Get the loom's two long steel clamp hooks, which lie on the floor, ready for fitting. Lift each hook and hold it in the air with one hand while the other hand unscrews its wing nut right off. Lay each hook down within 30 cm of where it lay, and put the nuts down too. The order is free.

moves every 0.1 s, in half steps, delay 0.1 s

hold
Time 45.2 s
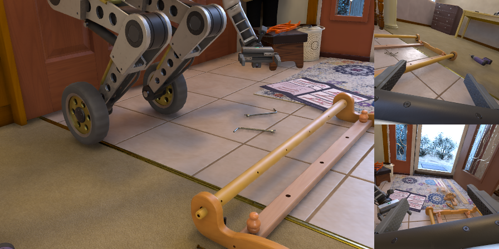C522 R543501521582507556554458427110e432491460 L559572571497507400400497502110e531505610

Le491504500
R500502500 Le480508502
R500504500 Le478510501
R500504500 Le482510501
hold
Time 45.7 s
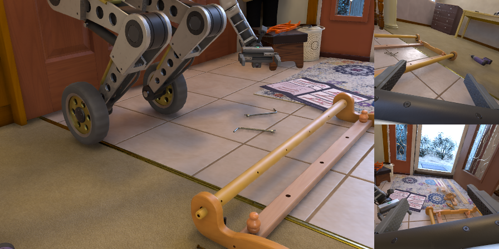C522 R543501521582507556554458427110e432492460 L559572571497507400400497502110e527507610

hold
R501502497500500500492 L501502502502500496494
R500506496498500501483 L502506503506500494487
R501510493498502504500 L503512505512498489500
R501512490498502504500 L506516506516498484500
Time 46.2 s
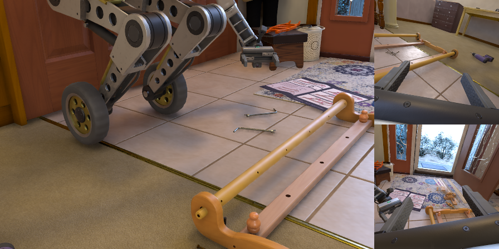C522 R543502520583508556554458427093e432491459 L560574572498512401400502502097e523508611

R501508493 L503510505511498487500
R501504497499500503500 L501504502e490500510
R500500500498500501491 L500502500502500499494e498496513
R500504496498502501500 L503506505508500493500e487498514
R501514490498502504492 L507514508517500481494
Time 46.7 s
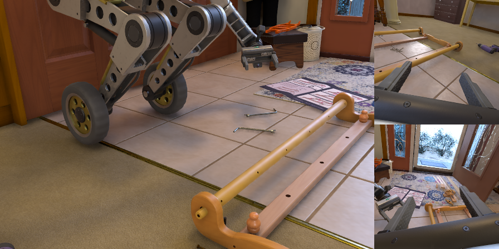C522 R543504519583510555554458427084e433489458 L561575573500519402400509502091e519508613

R503520485495502507500 L506522510525500475500e463498523
R503520485495502507492 L507524512526502474494e463496523
R503520485495502507500 L505522513527504475500e464498518
R503522485495502507491 L505522513529504474493
R503520485495504507500 L506520515529504474500
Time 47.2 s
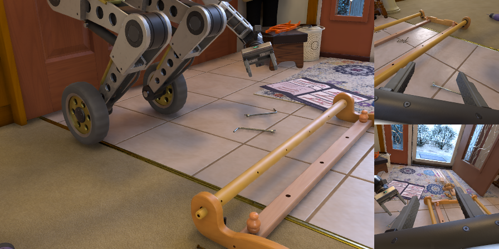C522 R544509515583518553555459428059e436484453 L562581576505542409406532509072e509507618

R503522485495504507491 L505520513527506475494
R505520484494502506500 L505520513527508475500e478492517
R505522484494502506492 L503520514528510477494
R505522485497502506500 L503518514529510479500
R504522486497502506500 L503518514529510479500
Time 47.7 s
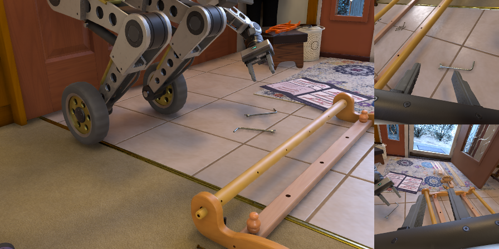C522 R545515511583525550556459428042e439478450 L564587580510563423416547527060e503506622

R504522486495504507500 L502518515529512479500
R505522484495504507500 L502516515530514480500
R505522485495502507500 L500516516530514480500
R505524488495502507500 L502514515531514482500
R507522484494502506500 L499516514531516485500
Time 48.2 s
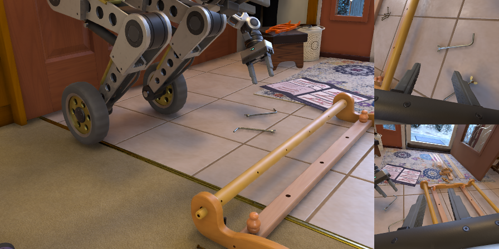C522 R546522507582534546557459428042e445473448 L564591584515581444432550554060e498504625

R507522484494502506500 L502514515531516485500
R505524485495504507500 L500514516531516485500
R506522487495504507500 L500514516532518487500
R506522487495502507500 L501514513533518488500e509494511
R506522487495502507500 L501512513531520489500e510496510
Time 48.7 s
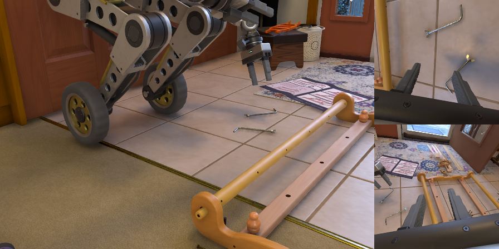C522 R548527503581540542557459429042e450469447 L564595588519591464447540575060e498503627

R506522487497502506500 L499512514532520491500e508498507
R506524487496502505500 L497512515533520493500e512498505
R506522487494502506500 L500510516533520493500e511500499
R507522489495504507500 L499512514532520496500e515502498
R509522488497504506500 L495516516530518497500e518504499
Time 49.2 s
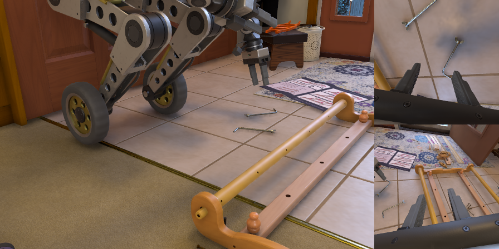C522 R550533500580547539558460429042e455467448 L564598591521597488465518592060e502503628

R508524486497502506500 L494522522529518498500e520502498
R507522489494502506500 L489538520518512499500e522502494
R506518490494502506500 L484560521507506501500e525506488
R505514493 L485560518e524508486
R503510494499502503500 L491542508500500500500e521506488
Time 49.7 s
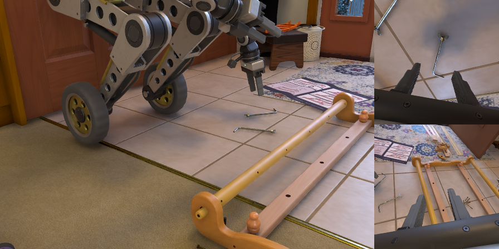C522 R552539497578552535558460429042e459466449 L561611597521598500474505596060e508504625

L497522502e514504492
R502500499 Le505500497
hold
hold
L500502500500500500490
L504508500502500499500
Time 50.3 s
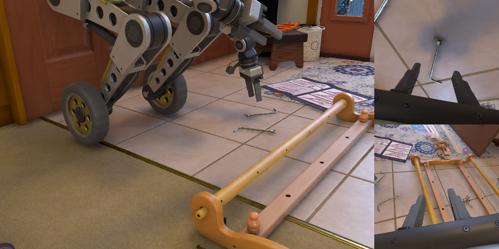C522 R552539497578552535558460429042e459466449 L560613597521598500474505596055e509505624

L510512497
L508510498502500499500e517502493
Le519496505
L501502502500500500489e520494511
L509516500503500498500e523504487
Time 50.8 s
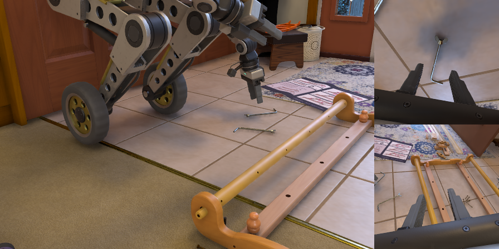C522 R552539497578552535558460429042e459466449 L562615597522597501474504597039e514505624

L523538501506498494500
L521536497506500494500
L510516497503500498500e520502479
Le519494505
L504504502500500500490
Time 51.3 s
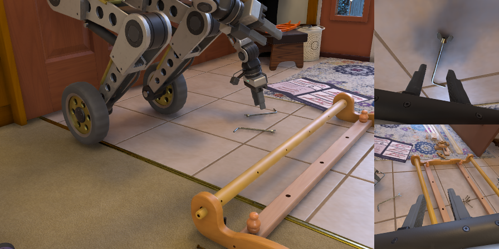C522 R552539497578552535558460429042e459466449 L565621596525597505474502597039e520507616

L505524502502500499500
L508534502505500497500e527508443
L506522499e526502460
Le516496491
L501500502500500500490
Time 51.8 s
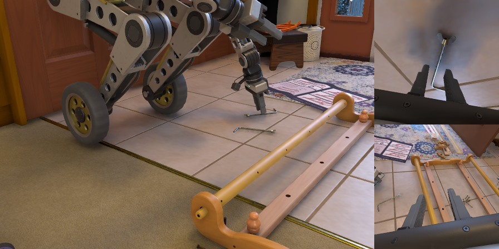C522 R552539497578552535558460429042e459466449 L567626597527596507474500597029e525508608

L501504502
L503510501
L502512499
L500508500
L500504500
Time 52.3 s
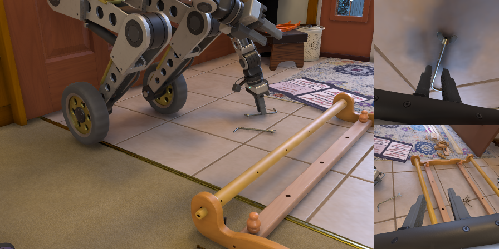C522 R552539497578552535558460429042e459466449 L567627597527596507474500597019e526508603

hold
hold
hold
L500502500e508498493
Le512496493
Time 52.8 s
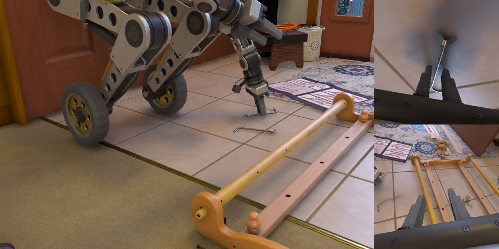C522 R552539497578552535558460429042e459466449 L567628597526596507474500597019e527508602

hold
L500500500
Le510496501
hold
L501502502
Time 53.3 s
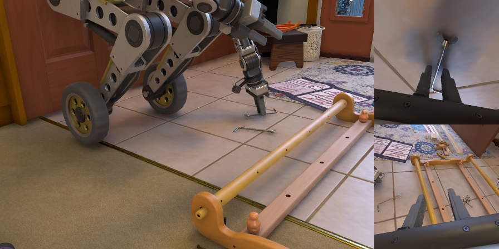C522 R552539497578552535558460429042e459466449 L568628597527596507474500597019e530507602

L498504501
L499504498
L499504498
hold
hold
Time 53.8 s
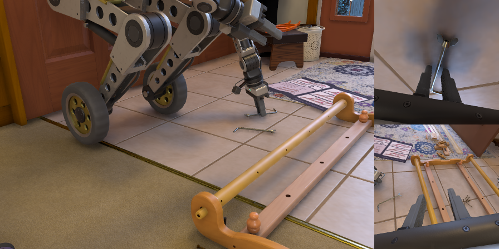C522 R552539497578552535558460429042e459466449 L567629597527596507474500597019e530508598

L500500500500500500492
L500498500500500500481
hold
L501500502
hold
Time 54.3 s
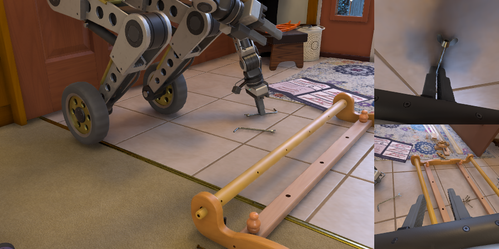C522 R552539497578552535558460429042e459466449 L567629597527596507474500597005e530508599

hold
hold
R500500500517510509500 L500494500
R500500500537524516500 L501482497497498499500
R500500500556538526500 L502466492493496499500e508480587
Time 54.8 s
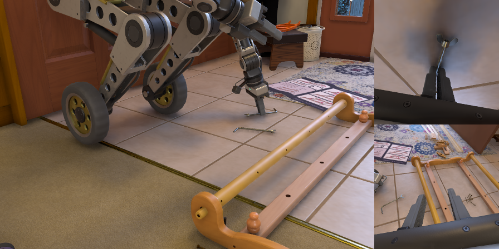C522 R552539497578552535554473420042e458467449 L567627597527596507473501596005e529507605

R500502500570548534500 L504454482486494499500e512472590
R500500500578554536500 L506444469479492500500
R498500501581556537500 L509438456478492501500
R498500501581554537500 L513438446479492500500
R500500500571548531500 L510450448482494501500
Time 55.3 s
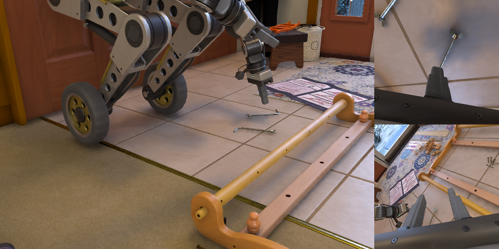C522 R552539497578552535501555416042e455471450 L570611586527596491466518592000e533499625

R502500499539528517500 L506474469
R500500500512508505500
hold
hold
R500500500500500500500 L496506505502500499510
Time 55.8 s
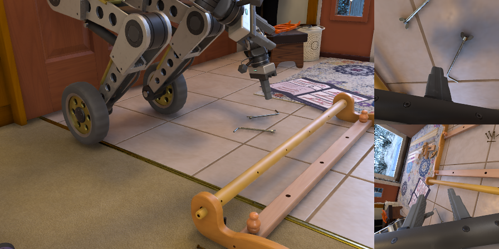C522 R552539497578552535492564423042e454472450 L570609584526596489466520592000e533498626

L491514508504500500509
L481530515507502501500
L477542520509504500503
L476550523513504499500
L480552521517504497504
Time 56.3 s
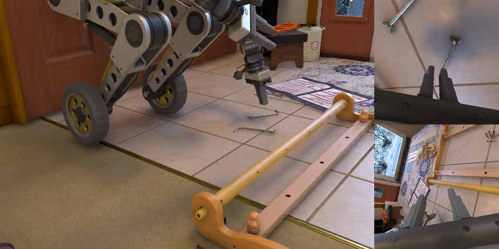C522 R552539497578552535492564423042e454472450 L566618588527596496468513594011e529503620

L486550515515504498500
L493544508511502499504
L499532503
L499520503503500501500
L501510502
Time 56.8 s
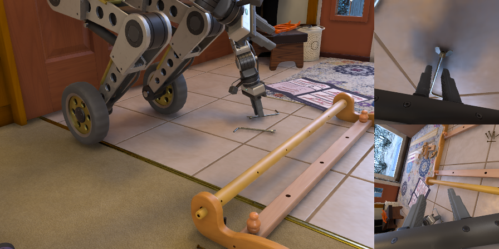C522 R552539497578552535492564423042e454472450 L564628591528596503470505595019e527508604

L500506500
L500504500
hold
hold
hold
Le509498500
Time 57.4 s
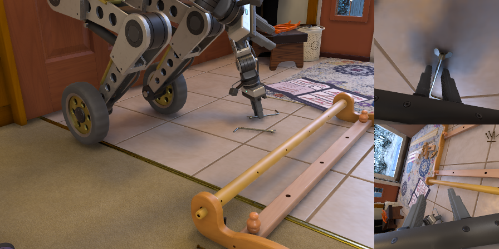C522 R552539497578552535492564423042e454472450 L564629591527596504469505595019e527508602

hold
Le512496498
hold
Le510496497
L500502500
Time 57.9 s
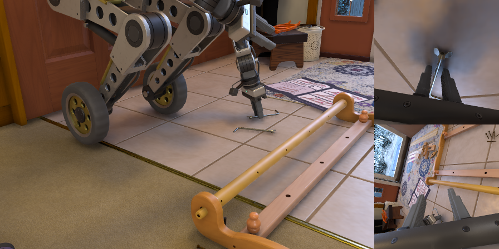C522 R552539497578552535492564423042e454472450 L564629591527596504470505595019e530507601

hold
L500500500
hold
hold
hold
hold
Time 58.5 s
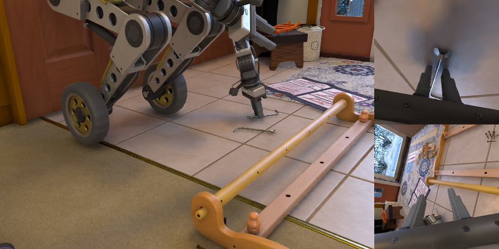C522 R552539497578552535492564423042e454472450 L564629591527596504470505595019e530507601

hold
L500500500500500500481
hold
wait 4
L484500516496500509500
L468500529494500517527
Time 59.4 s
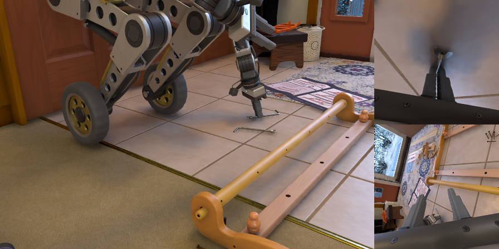C522 R552539497578552535492564423042e454472450 L564629591527596503469505595005e531507603

L471502526495500516500
L488500507
L496500500
hold
hold
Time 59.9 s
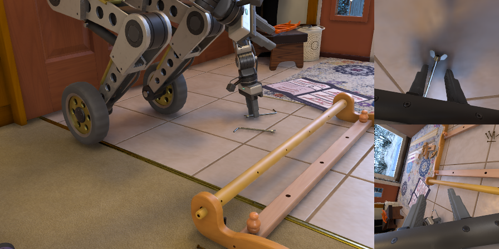C522 R552539497578552535492564423042e454472450 L559629595519598501469505595032e532506607

L519496501506502494500
L538494502509504488487
L539498501509506488500
L528504500508504491500
L514504501506502494500
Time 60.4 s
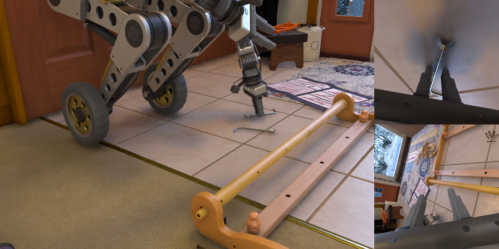C522 R552539497578552535492564423042e454472450 L566629595526596507472501596019e531507600

hold
hold
hold
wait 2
L500500500500500500481
hold
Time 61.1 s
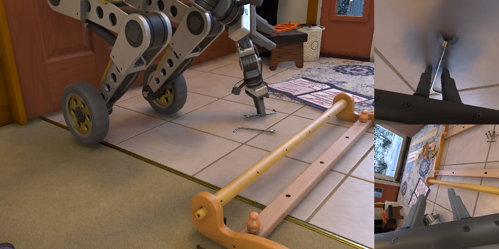C522 R552539497578552535492564423042e454472450 L567629595527596508473500596014e531507599

hold
hold
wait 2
R500500500516512507500 L499492498498500501500
R500500500535524517500 L500478496496498500500
R500500500553536525500 L503460489490496499500
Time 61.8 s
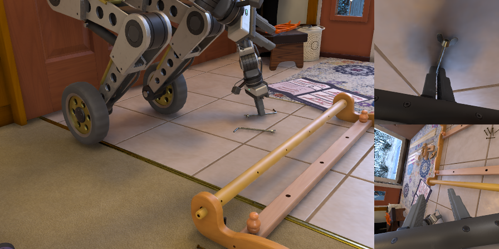C522 R552539497578552535478575437042e454473450 L567626594527596506472502596005e533506605

R500500500565544530500 L507446475484494500500e532462588
R500500500574550534500 L511432459478492501500e533456578
R500500500578552536500 L511426443473490501500e528458562
R500500500578552536500 L515428429475490500500
R500500500578552536500 L516434422476492502500
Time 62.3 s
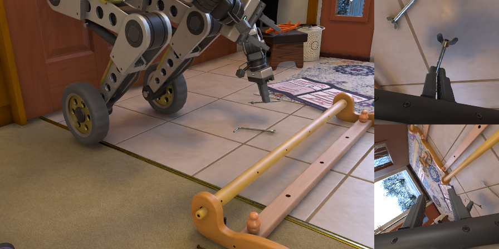C522 R552539497578552535442581508042e452475451 L570609583527596490465519591005e540495624

R500500500580554535500 L518436418478492501500
R500500500580554535500 L518438418478492501500
R500500500578554536500 L517442417480492502500
R500500500579552538500 L519444416480492502500
R498500501581552537500 L516446415481494504500e520494486
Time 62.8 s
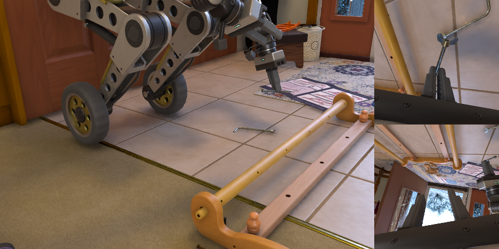C522 R552539497578552535447524581042e449478452 L574593561527593474457536583005e544492625

R501500497578554536500 L515446413480494505500e521496484
R500502500578554536500 L513446414480492505500e516500479
R500500500578552536500 L512448415481492504500e510504478
R500500500580552535500 L511446413481494504500e510506473
R500500500580554535500 L508446413480494505500e508506473
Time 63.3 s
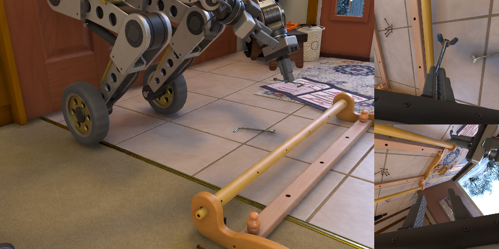C522 R552539497578552535503440580042e444486457 L578577535525587458450549571005e549492620

R500500500578554536500 L506444414478494506500e507508471
R500500500578552536500 L501444412476494507500e505510472
R501500502580552535500 L495440415476492507500e503510473
R500500500578554536500 L489438419474492508500
R500500500579554538500 L484440431475494509500
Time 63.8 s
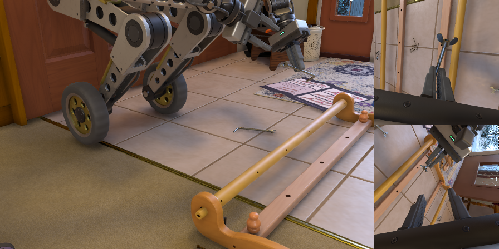C522 R552539497578552535554416507042e439496466 L576561512523577441442559555005e549495612

R501500502578552536500 L477446447477494508500
R500500500565544530500 L478458466481494506500
R500500500550534522500 L483476482487498505500
R500500500528520514500 L492488493
hold
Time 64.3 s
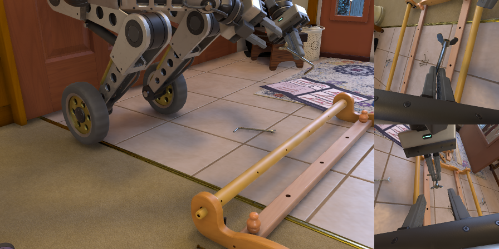C522 R552539497578552535563438454042e437501474 L572553506521571432437563546005e547496612

R500500500
R500500500499500498500
hold
hold
R513508506501500502500
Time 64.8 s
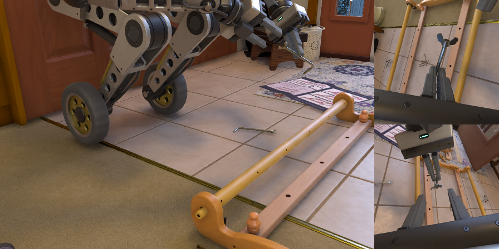C522 R552539497578552535563438453042e437501474 L572553506521571433437563547005e547496612

R528518512503502501500
R535522517
R534522515
R528516512
R517510506
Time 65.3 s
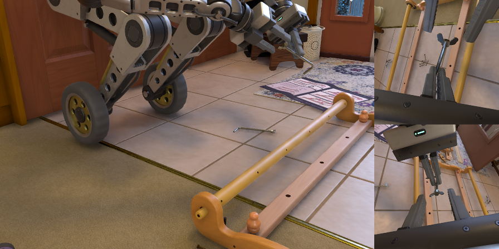C522 R560544500578552535562438452042e446502478 L572553506521571433438563547005e547496612

R506506503
hold
R501500502501500502500
R500498500501500502484e502496495
R500498500e501496493
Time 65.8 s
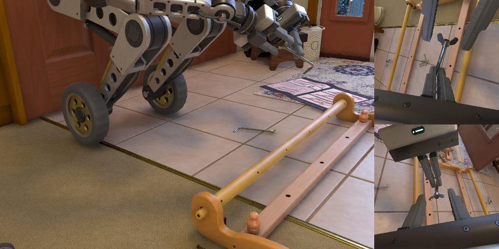C522 R561545501578552535563439452031e447502478 L572553506521571433438563547005e547496612

hold
R500500500500500500497
R500500500494496497500 L500500500501500502500
R500500500463476484500 L500500500506504503500
R500500500431454468500 L500500500512508505500
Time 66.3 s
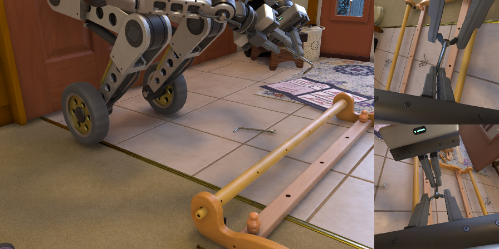C522 R561545501578552535563431464028e447501477 L572553506519572434437561549005e548496611

R500500500416444461500 L499500498516510507500
R500500500414442462500 L500500500516510507500
R500498500414440462500 L500498500516510507500
R500500500414440462500e518464460 L500500500516510507500
R500500500413442460500 L501500497516510507500
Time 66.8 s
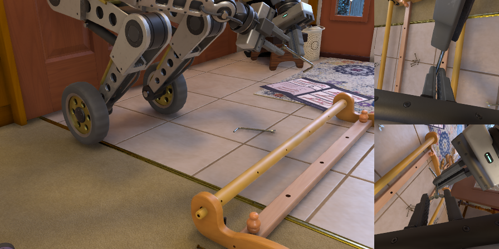C522 R561545501578552535528422555028e451494467 L572553506508582444439549563005e555492606

R499500498413442460500 L499500498516510507500
R500498500414440462500 L500498500516510507500
R500500500414440462500 L500498500514510508500
R500500500414442462500 L500500500514510508500
R497500499414442462500 L500500500516510507500
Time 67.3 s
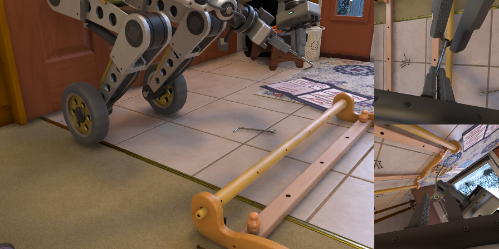C522 R561545501578552535465490593028e457484460 L572553506498590456443535575005e559489599

R498500501414442462500 L500498500516512507500
R500500500414442462500 L501498502516512507500
R500500500414442462500 L500500500516510507500
R499500498414442462500 L500500500516510507500e511486466
R500500500414442462500 L500500500516510507500
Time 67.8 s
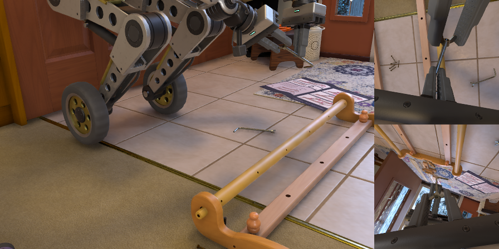C522 R560545501578552535438573528028e460480458 L572553506487595473450517585005e562487590

R500500500414442462500 L501500502516510507500
R500500500414442462500 L500500500516510507500
R500500500416442461500 L500498500516510507500
R500500500416442461500 L500500500516512507500
R500500500419446463500 L500500500513510506500
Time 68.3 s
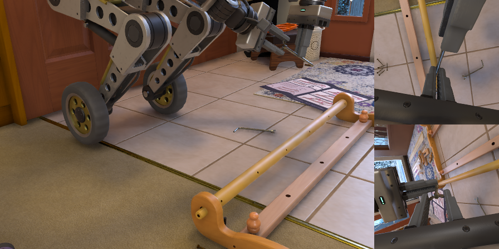C522 R560545501578552535472578445028e461478457 L572553506479597487457502590005e562484580

R500498500450466478500 L500500500509506504500
R500498500482488492500 L500500500503502501500
hold
hold
R500500500503500501512
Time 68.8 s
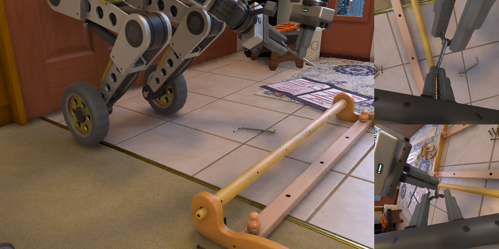C522 R560545501578553534489565425028e462477457 L572553506477597491460498592005e562483577

hold
hold
L500498500
R498500501506504503500
R500500500537524516500 L500500500495496498500
R500500500568546530500 L500500500490492494500
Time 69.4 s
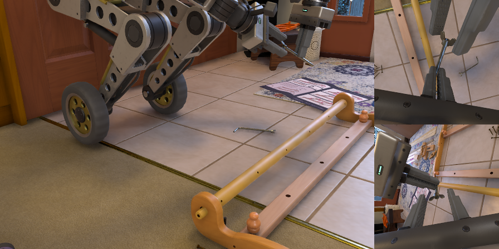C522 R560545501578552535486569429040e461478457 L572553506477597491459499591005e562484578

R500500500584558538500 L500500500487492494500
R500500500587558540500 L500500500485492495500
R500502500587558540500 L500500500485490495500
R500500500584558539500 L500500500487490494500
R498500501584558539500 L500500500487492494500
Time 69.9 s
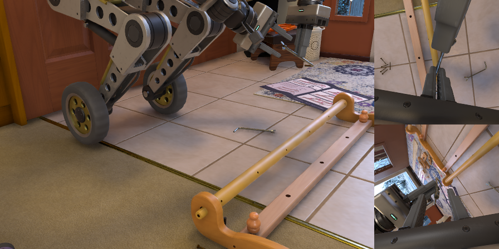C522 R560545501578552535441579514040e460480458 L572553506484596477452513587005e562486587

R500500500586558538500 L500500500487492494500
R502500499587558540500 L500500500485490495500
R500500500587558540500 L500500500485490495500
R500498500586558538500 L500500500487492494500
R498502501584558539500 L500500500487492494500
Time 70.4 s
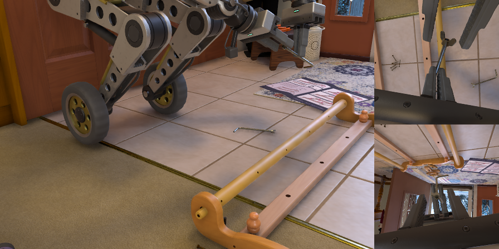C522 R560545501578552535453512587040e458482459 L572553506492593464446526580005e560488595

R500500500584558539500 L502500499487492494500
R500500500586558538500 L500500500485492495500
R500500500586558538500 L499500498485490495500
R500500500586558538500 L500500500487490494500
R500500500586558538500 L500500500487492494500e496502521
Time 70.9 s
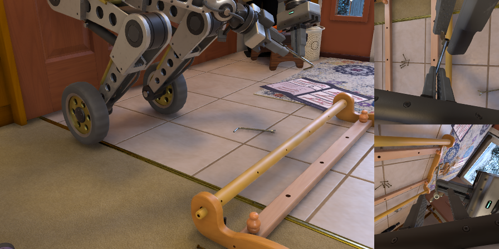C522 R560545501578552535512433573040e451492466 L572553506501588452442539571005e558490602

R500500500586558538500 L500500500487492494500
R501500502586558538500 L500500500487490494500
R500500500586558538500 L500500500485490495500
R500500500587558540500e492522534 L502498499485492495500
R500500500585558541500 L500498500487492494500
